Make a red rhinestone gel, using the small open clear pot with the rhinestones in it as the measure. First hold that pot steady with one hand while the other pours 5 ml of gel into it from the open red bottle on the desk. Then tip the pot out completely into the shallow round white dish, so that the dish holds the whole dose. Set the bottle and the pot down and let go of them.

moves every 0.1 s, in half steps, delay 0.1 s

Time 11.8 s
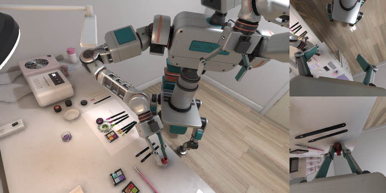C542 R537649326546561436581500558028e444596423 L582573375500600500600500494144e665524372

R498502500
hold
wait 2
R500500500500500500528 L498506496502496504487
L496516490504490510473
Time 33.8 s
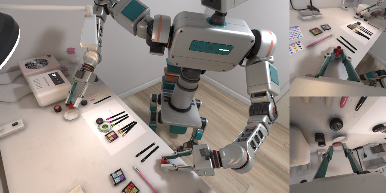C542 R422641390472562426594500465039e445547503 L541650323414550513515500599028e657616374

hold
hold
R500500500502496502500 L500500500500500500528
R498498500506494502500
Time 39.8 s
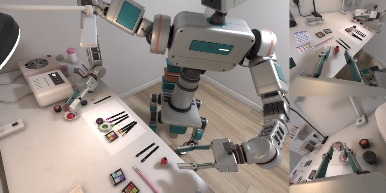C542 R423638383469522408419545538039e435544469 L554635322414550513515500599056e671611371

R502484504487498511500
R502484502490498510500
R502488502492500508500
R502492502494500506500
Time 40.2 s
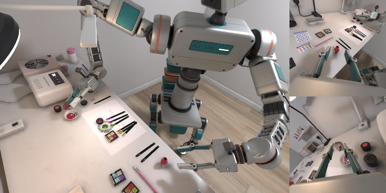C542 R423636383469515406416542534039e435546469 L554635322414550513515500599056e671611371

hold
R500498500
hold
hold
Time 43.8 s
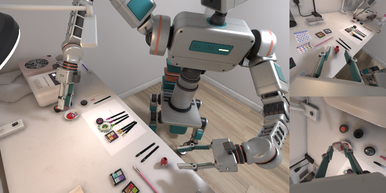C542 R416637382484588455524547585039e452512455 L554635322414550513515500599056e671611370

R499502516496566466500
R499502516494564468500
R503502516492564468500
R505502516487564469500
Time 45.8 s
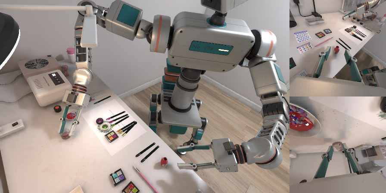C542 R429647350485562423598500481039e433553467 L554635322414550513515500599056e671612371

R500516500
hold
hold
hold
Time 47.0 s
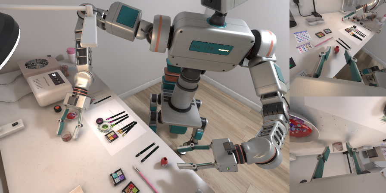C542 R429649350485562423598500480066e432557466 L554635322414550513515500599056e671612371

hold
R500500502
R500494504
R502486510
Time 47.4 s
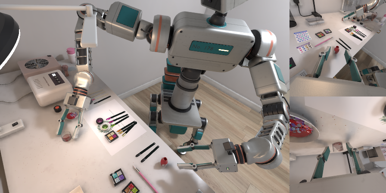C542 R429650350485562423598500480066e432557466 L554635322414550513515500599056e671612371

R503474518
R507462526
R508448536
R508438542
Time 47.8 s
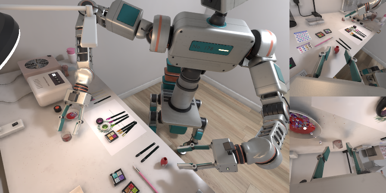C542 R430645353484562423598500480066e433553468 L554635322414550513515500599056e671612371

R508440542
R508446536
R507462528
R505474518
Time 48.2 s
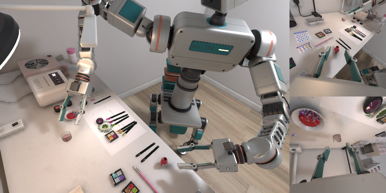C542 R431636360484562423598500480066e436543475 L554635322414550513515500599056e671612371

R502486510
hold
hold
hold
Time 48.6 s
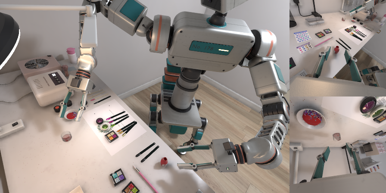C542 R432633362485562423598500480066e438539477 L554635322414550513515500599056e671612371

hold
hold
hold
hold
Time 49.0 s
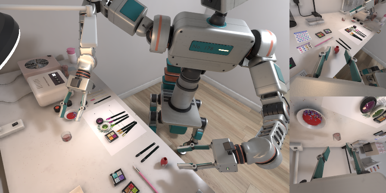C542 R431633362485562423598500480066e438539477 L554635322414550513515500599056e671612371

hold
hold
hold
hold
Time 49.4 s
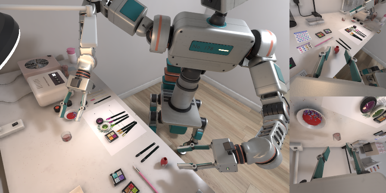C542 R431633362485562423598500480066e438539477 L554635322414550513515500599056e671612371

hold
hold
hold
hold
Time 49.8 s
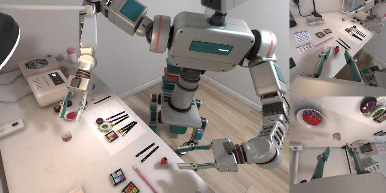C542 R431633362485562423598500480066e438539477 L554635322414550513515500599056e671612371

R500500502500504500496
R500500502500510500492
R502502506502518500500
R502502508502526500491
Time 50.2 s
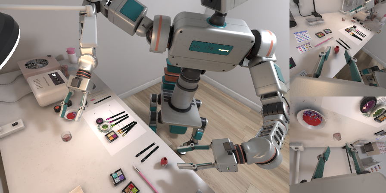C542 R431633362482562423597500477059e438539477 L554635322414550513515500599056e671612371

R504504510502536498500
R501504512502542498496
R503506516502546498500
R503506518502546500496e485528471
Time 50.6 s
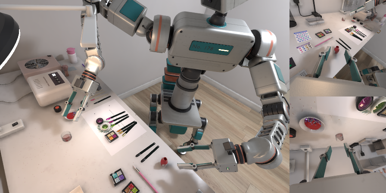C542 R432634364468563429591499459051e437540475 L554635322414550513515500599056e671612371

R503506518504546498500
R503506518504546498496
R503506518506546494500
R505508518506544492496
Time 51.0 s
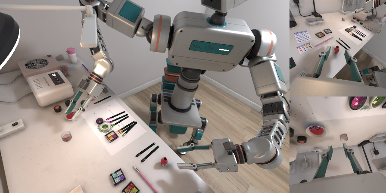C542 R432635367452565441577499436043e435545470 L554635322414550513515500599056e670612371

R507506518508544490500
R509506520511544488496
R509506520511544486500
R511508521513540485497
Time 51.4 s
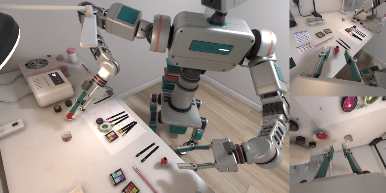C542 R433636370443570457559499419035e433555465 L554635322414550513515500599056e670612371

R513508523513534483500
R517510525515526477496
R523512529517518471500
R529512531518508465500
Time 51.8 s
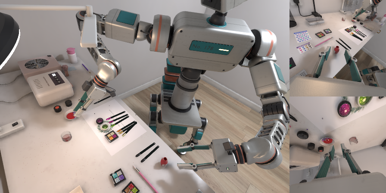C542 R436637374445579474542500409028e432563461 L554635322414550513515500599056e670612371

R532514534520502461500
R532514534520498459500
R532514534520494459500
R533514532520492459497
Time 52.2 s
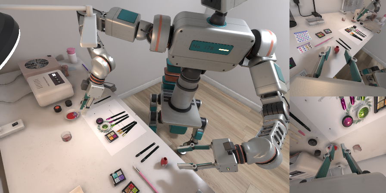C542 R441639379463591484541501409028e432558463 L554635322414550513515500599056e670612371

R533514532520488459500
R531514529520486461500
R529514527518486465500
R525512523515488469500
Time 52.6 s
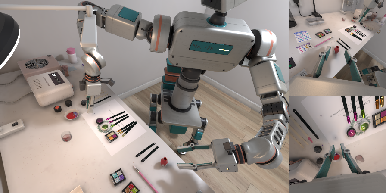C542 R446642384485599493547501412024e433554466 L554635322414550513515500599056e670612371

R519508519513490475500
R513506513509492482500
hold
R504502502502498496500
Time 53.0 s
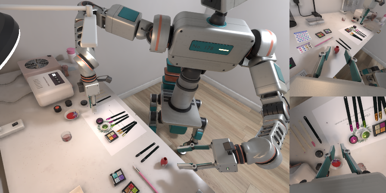C542 R449643387499600499552500415024e433554466 L554635322414550513515500599056e670612371

hold
R500500500
hold
hold
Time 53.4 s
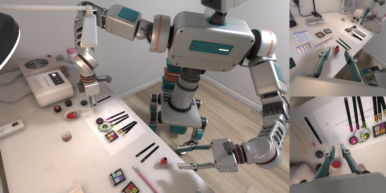C542 R449643387500600500553500415024e433554466 L554635322414550513515500599056e670612371

hold
hold
hold
hold
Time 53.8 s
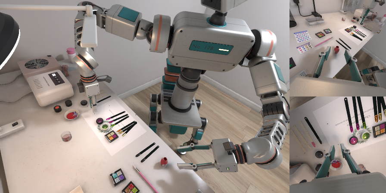C542 R449643387500600500553500415024e433554466 L554635322414550513515500599056e670612371

hold
hold
hold
R500504500500500500497
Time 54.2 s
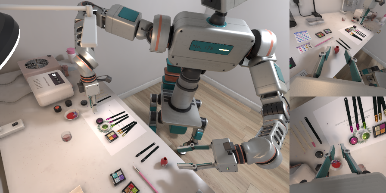C542 R449643387500600500553500415024e433554466 L554635322414550513515500599056e670612371

R500510500500500500496
R502520500
R502528500
R502534498
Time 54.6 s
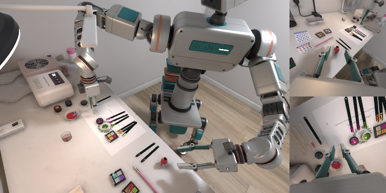C542 R450645387500600500553500415025e433554466 L554635322414550513515500599056e670612371

R502534498
R502528498
R500520500
R500512500
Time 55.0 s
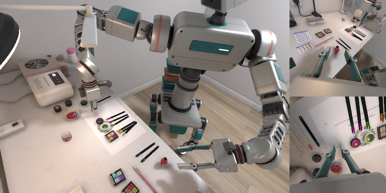C542 R450650387500600500553500415020e432557464 L554635322414550513515500599056e670612371

hold
hold
hold
hold
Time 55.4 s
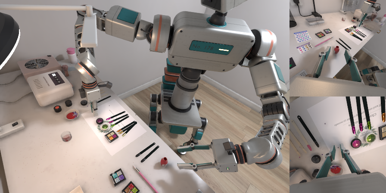C542 R450651387500600500553500415020e432558464 L554635322414550513515500599056e670612371

hold
hold
hold
hold
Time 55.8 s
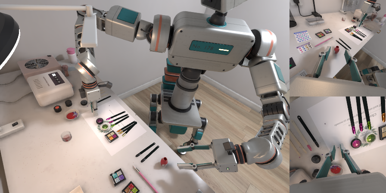C542 R450651387500600500553500415020e432558464 L554635322414550513515500599056e670612371

hold
hold
hold
hold
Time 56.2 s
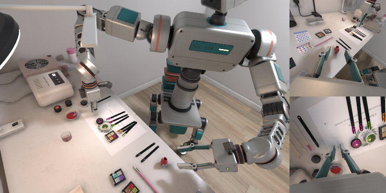C542 R450651387500600500553500415020e432558464 L554635322414550513515500599056e670612371

hold
hold
hold
hold
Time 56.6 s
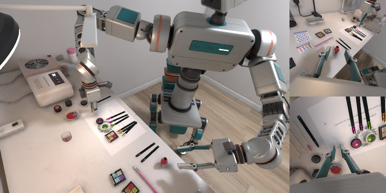C542 R450651387500600500553500415020e432558464 L554635322414550513515500599056e670612371

hold
hold
hold
hold
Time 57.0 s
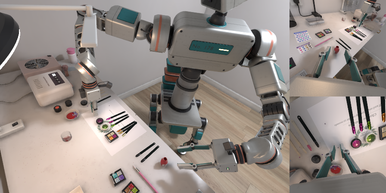C542 R450651387500600500553500415020e432558464 L554635322414550513515500599056e670612371

hold
hold
hold
hold
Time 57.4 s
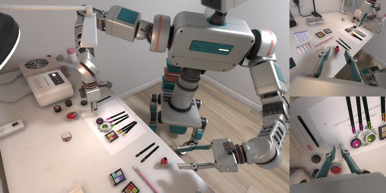C542 R450651387500600500553500415020e432558464 L554635322414550513515500599056e670612371

hold
hold
hold
hold
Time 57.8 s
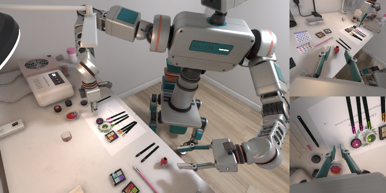C542 R450651387500600500553500415020e432558464 L554635322414550513515500599056e670612371

hold
hold
hold
R500502500500500500490
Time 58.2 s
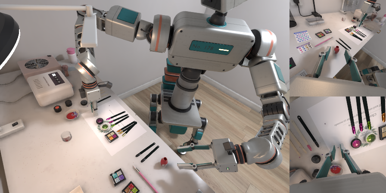C542 R450651387500600500553500415020e432558464 L554635322414550513515500599056e670612371

R500502500500500500490
R500502500500500500490
R500500500500500500493
R500500500500500500490
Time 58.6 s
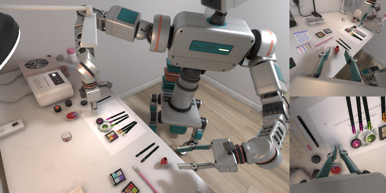C542 R450652387500600500553500415007e432558464 L554635322414550513515500599056e670612371

hold
hold
hold
hold
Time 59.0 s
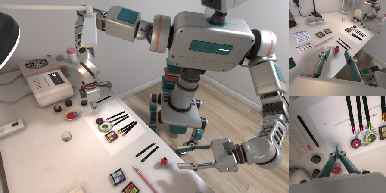C542 R450652387500600500553500415000e432558464 L554635322414550513515500599056e670612371

hold
hold
hold
hold
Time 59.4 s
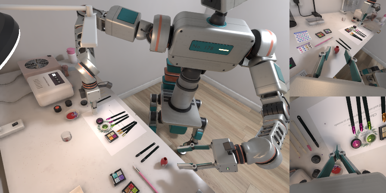C542 R450652387500600500553500415000e432558464 L554635322414550513515500599056e670612371

hold
hold
hold
hold
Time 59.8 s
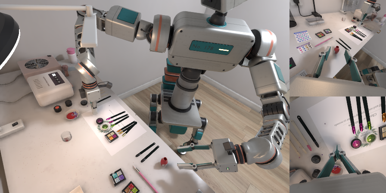C542 R450652387500600500553500415000e432558464 L554635322414550513515500599056e670612371

hold
hold
hold
hold
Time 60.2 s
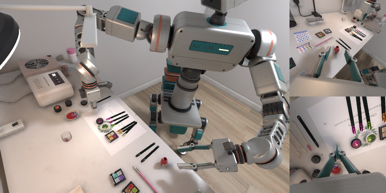C542 R450652387500600500553500415000e432558464 L554635322414550513515500599056e670612371

hold
hold
hold
hold
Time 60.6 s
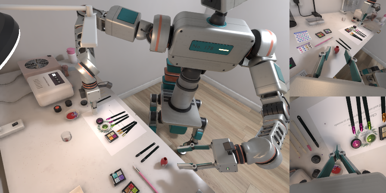C542 R450652387500600500553500415000e432558464 L554635322414550513515500599056e670612371

hold
hold
hold
hold
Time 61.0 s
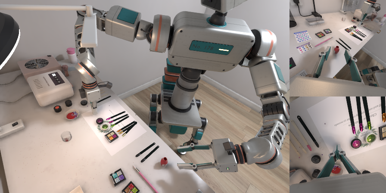C542 R450652387500600500553500415000e432558464 L554635322414550513515500599056e670612371

hold
hold
hold
hold
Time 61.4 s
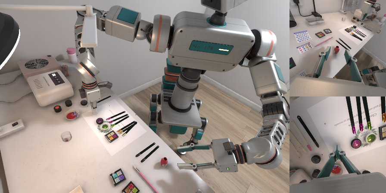C542 R450652387500600500553500415000e432558464 L554635322414550513515500599056e670612371

hold
hold
hold
hold
